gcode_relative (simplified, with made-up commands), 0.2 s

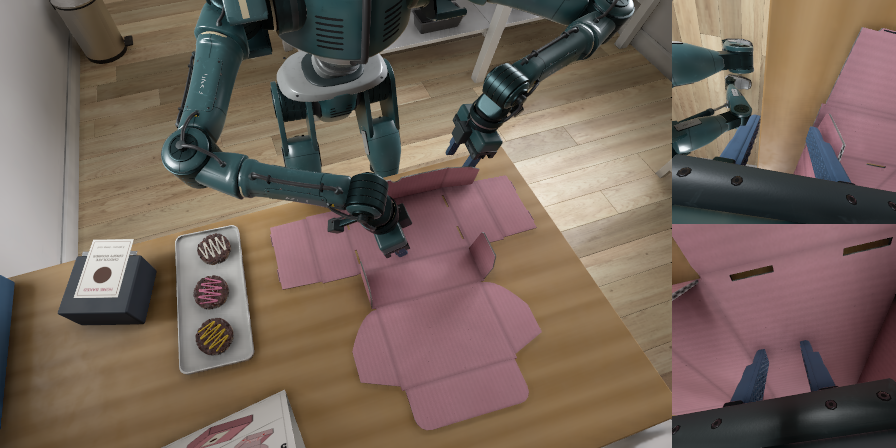R 486 -32 18, 2 37 -93, -100 2 -1, 39. L 344 165 33, -2 -16 -99, 100 -6 -1, 56. Base. Camera 796 -254 724, -48 14 -87, 29 96 -1

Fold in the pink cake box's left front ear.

T1 G91 G1 X0.0 Y0.0 Z0.0 A0.0 B0.0 C0.0 S39.7
T2 G91 G1 X20.6 Y1.5 Z0.0 A0.0 B0.0 C0.0 S61.2
